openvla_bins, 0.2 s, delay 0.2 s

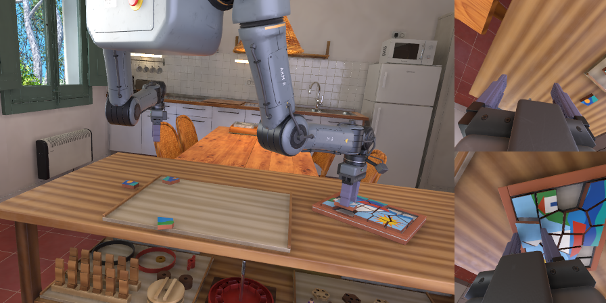R 389 156 1029, -8 97 23, 69 -12 72, 44. L -318 -67 1430, -7 97 23, 26 24 -94, 94. Base. Camera 423, 7 -97 -23

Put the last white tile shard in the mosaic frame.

128 134 130 128 128 128 109 128 128 128 128 128 128 255 128 128 128
